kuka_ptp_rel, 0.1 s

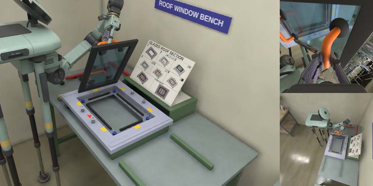R joints -14 106 37 89 -145 -106 -99, 443 -262 457, -54 -42 -74, -8 -84 53, 16. Torso joints 607. Base. Camera -333 -1270 953, 62 58 -53, 72 -69 8

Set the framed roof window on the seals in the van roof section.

PTP_REL {A1 -0.35, A2 -0.99, A3 0.19, A4 1.19, A5 0.36, A6 0.32, A7 0.13}
GRIP(0.3)
